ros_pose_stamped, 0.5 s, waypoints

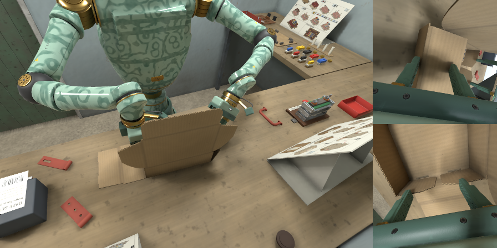R 476 -171 84, -2 0 -100, 99 -11 -2, 88. L 520 81 92, 28 -63 -72, -8 -77 64, 56. Base. Camera 880 -206 624, -59 31 -74, 40 91 6
right_pose: {position: {x: 0.4764, y: -0.1714, z: 0.0837}, orientation: {x: -0.744, y: -0.668, z: 0.005, w: 0.006}}
right_gripper: {position: 0.0879}
left_pose: {position: {x: 0.5197, y: 0.0808, z: 0.0923}, orientation: {x: 0.928, y: 0.011, z: 0.145, w: 0.343}}
left_gripper: {position: 0.0563}
base: {forward: 0.0000, left: 0.0000, turn_left: 0.000}

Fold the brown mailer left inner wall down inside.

right_pose: {position: {x: 0.4776, y: -0.1728, z: 0.0752}, orientation: {x: -0.745, y: -0.667, z: 0.009, w: 0.008}}
right_gripper: {position: 0.0885}
left_pose: {position: {x: 0.5215, y: 0.0578, z: 0.0801}, orientation: {x: 0.945, y: 0.005, z: 0.207, w: 0.251}}
left_gripper: {position: 0.0503}
